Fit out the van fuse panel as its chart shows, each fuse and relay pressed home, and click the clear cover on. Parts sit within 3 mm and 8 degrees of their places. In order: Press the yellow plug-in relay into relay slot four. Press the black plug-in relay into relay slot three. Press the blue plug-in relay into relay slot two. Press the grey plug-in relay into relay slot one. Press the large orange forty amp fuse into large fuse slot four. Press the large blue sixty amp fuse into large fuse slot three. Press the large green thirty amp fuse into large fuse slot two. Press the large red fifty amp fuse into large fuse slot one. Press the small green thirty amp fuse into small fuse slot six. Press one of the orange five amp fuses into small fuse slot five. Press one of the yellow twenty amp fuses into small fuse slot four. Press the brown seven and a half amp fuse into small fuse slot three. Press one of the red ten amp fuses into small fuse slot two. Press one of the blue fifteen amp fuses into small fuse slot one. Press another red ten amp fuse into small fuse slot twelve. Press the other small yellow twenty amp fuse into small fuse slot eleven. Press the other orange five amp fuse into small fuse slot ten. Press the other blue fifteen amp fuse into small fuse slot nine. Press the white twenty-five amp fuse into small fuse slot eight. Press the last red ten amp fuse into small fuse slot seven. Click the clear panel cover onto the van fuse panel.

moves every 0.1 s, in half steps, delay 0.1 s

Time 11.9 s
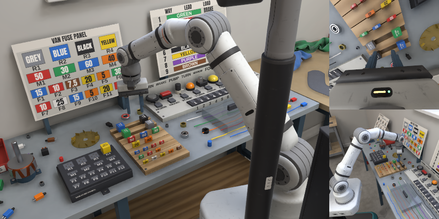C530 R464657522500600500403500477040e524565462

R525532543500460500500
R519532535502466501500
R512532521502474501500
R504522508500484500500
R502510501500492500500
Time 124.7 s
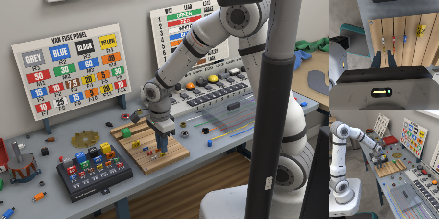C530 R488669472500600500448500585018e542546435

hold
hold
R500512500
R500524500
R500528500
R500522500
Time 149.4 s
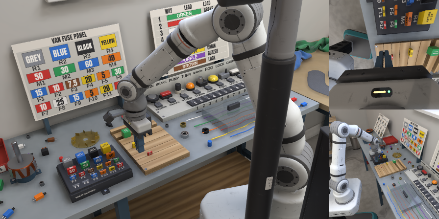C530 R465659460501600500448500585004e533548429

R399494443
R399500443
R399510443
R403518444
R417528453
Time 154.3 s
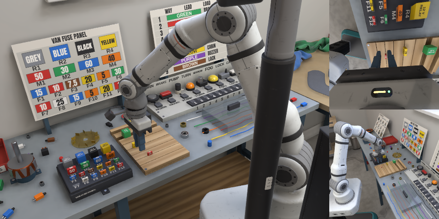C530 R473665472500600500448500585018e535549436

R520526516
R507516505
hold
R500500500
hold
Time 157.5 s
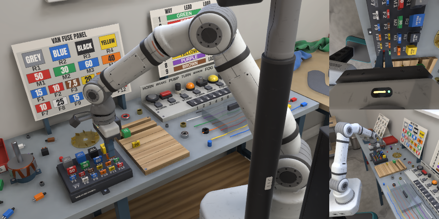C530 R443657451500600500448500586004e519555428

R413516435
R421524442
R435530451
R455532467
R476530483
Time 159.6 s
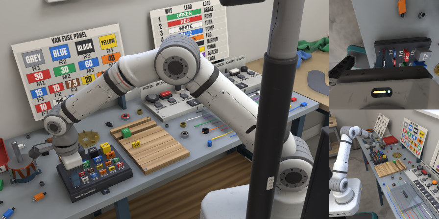C530 R421669436499600500448499585004e502568424

R499504502
R499500502
hold
hold
R499500502500500500514
hold
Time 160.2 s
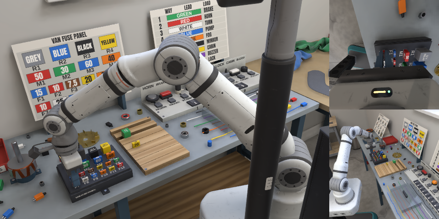C530 R421669436500600500448500585008e502568424

hold
hold
R501496498
R501480498
R504462501500500500516
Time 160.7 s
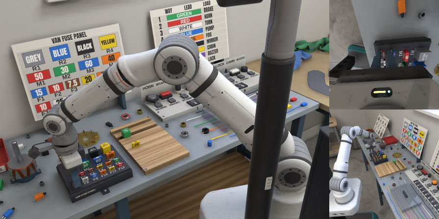C530 R421668436500600500448500585018e503567424

R522454516
R543460534
R568468552
R585476565
R595482572
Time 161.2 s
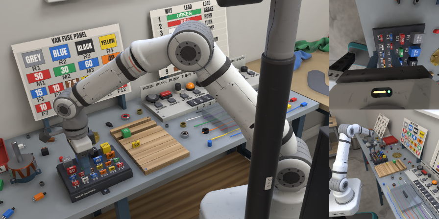C530 R434659445500600500448500585034e514558426

R596486575
R595488572
R595490572
R595492572
R595494572
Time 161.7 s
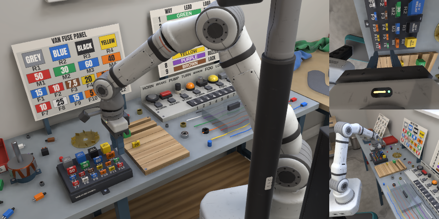C530 R458656463499600500448500585034e530550431

R595494572
R597494573
R597496573
R594496574
R594496574
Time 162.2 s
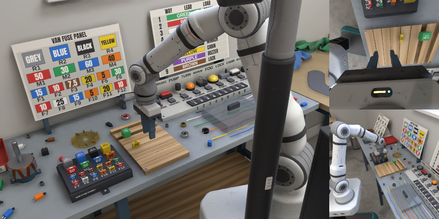C530 R482655481500600500448500585034e544545435

R595496572
R595498572
R595498572
R596500575500500500500
R596500575
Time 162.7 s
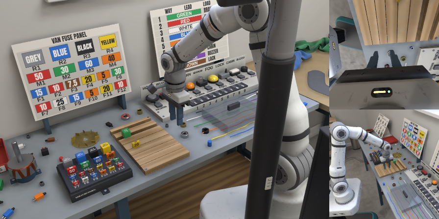C530 R507655498500600500448500585034e553544438

R594500574
R594502574
R594502574
R596504575
R594504574
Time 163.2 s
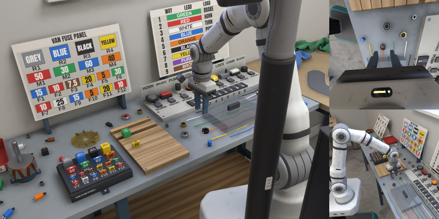C530 R531655516499600500448500585034e559545445

R597504573
R594506574
R593508572
R583510566
R572512555
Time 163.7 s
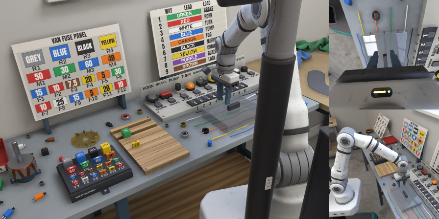C530 R555657534500600500448500586034e566549457

R550512539
R532512524
R515506512
R505502504
hold
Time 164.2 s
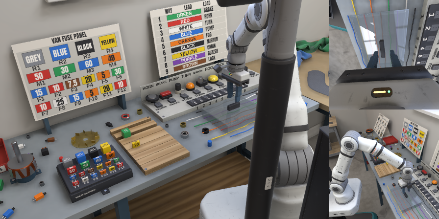C530 R563659540500600500448500585034e568551462

hold
hold
R502510494
R502520488
R501534490
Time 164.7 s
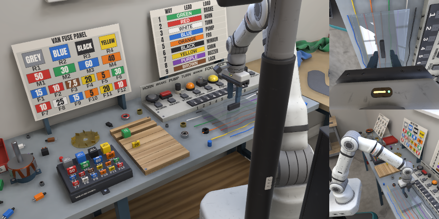C530 R563661538500600500448500585034e568551462

R501538496
R501536498
R500524500
R500510500
hold
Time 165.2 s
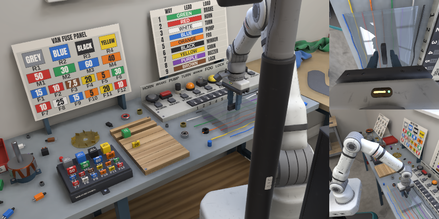C530 R563668538500600500448500585034e568553465

hold
R500500500500500500466
hold
hold
hold
hold
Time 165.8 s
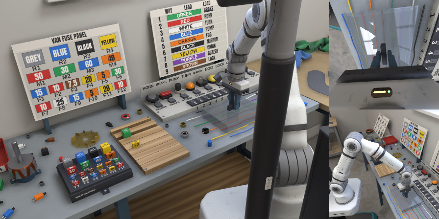C530 R563668538500600500448500585014e568553465

hold
R499488497
R493470495
R476448485
R451436470
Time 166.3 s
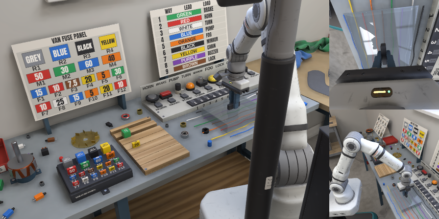C530 R562665537500600500448500585013e567551462

R428438453
R414450444
R408462442
R406470441
R405474440
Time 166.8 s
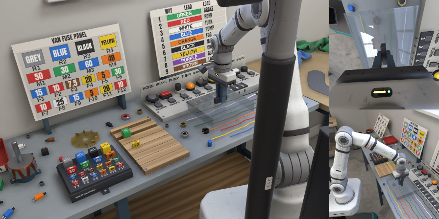C530 R543652526501600500448500585013e562546448

R403476438
R403480438
R403482438
R403486438
R401488437
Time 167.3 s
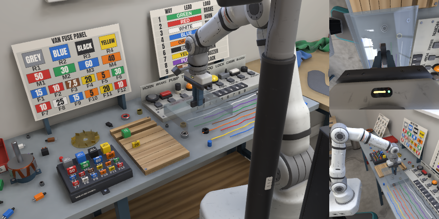C530 R518647511500600500448500585013e556543439

R401488437
R401488439
R403490440
R403494440
R401494437
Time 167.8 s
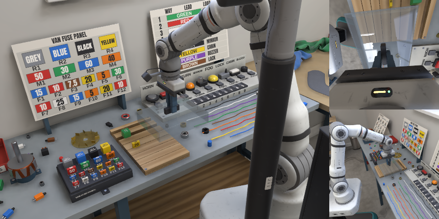C530 R494645495500600500448500586013e549544436

R401496437
R401496437
R403498440500500500500
R403498438
R401500437
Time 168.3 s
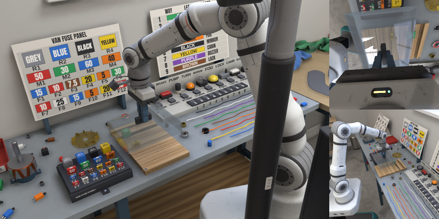C530 R469644480500600500448500586013e538547434

R401500437
R403502440
R405504440
R405506438
R412510443
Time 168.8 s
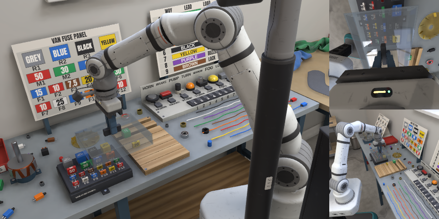C530 R444644465500600500448500586013e522554432

R426514452
R450526467
R474542484
R493550495
R500542500
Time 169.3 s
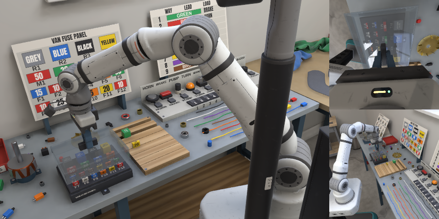C530 R430651457500600500448500586013e512561431

R502526501
hold
hold
hold
hold
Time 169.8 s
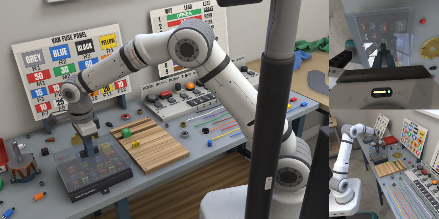C530 R430656457500600500448500586013e511561432

hold
R502502501
R502506501
R502512501
R502514501
R502520501
R501526498
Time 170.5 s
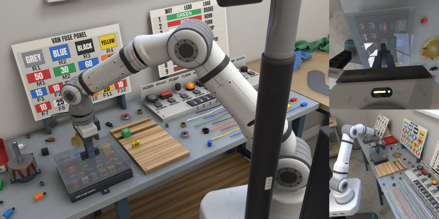C530 R431659457500600500448500586013e510562432

R501528498
R500536500
R500540500
hold
R500522500
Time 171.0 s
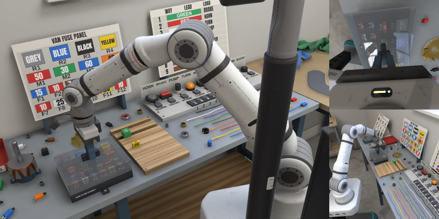C530 R431660457499600500448499586013e510562432

R500504500
R500500500
hold
hold
R500500500501500498521
hold
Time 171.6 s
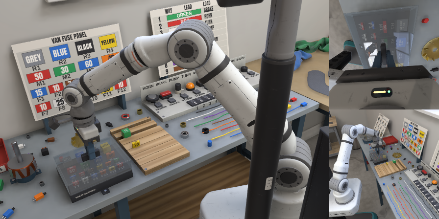C530 R431660457499600500448499586013e511562432

hold
hold
hold
hold
R501496498
R501480498
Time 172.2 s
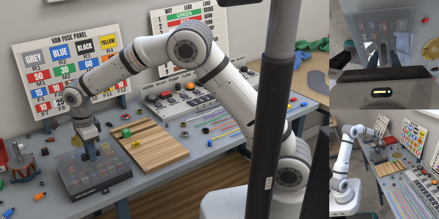C530 R431660457500600501448499586034e511562432

R498458499
R500432500
R500418500498500499500
R500414500
R500424500
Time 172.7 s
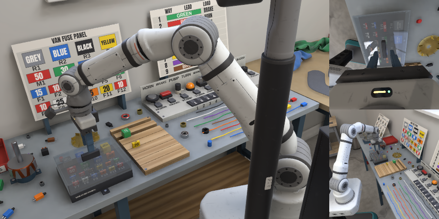C530 R431646457500600500448500586034e515558431

R500444500
R500462500
R499482502
R500494500
R500500500
